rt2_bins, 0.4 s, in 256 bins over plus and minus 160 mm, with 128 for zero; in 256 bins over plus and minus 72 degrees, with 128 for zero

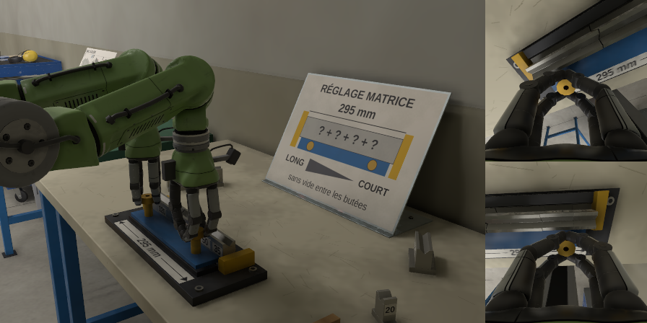R 449 -77 76, 0 0 -100, -1 -100 0, 0, tips 19 -5 146, 18 6 146, -18 5 146, -18 -4 146. L 448 123 76, 0 0 -100, -47 -88 0, 0, tips 19 3 146, 18 -7 147, -18 -6 146, -18 7 147. Base. Camera 80 -773 441, 53 79 -29, 83 -56 -1

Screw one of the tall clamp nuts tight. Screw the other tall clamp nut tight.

0 128 128 128 128 128 41 255 128 128 128 128 128 128 128 128 128 128 128 128 128 128 128 128 128 40 254 128 127 127 128 130 127 128 130 127 128 126 127 128 128 128
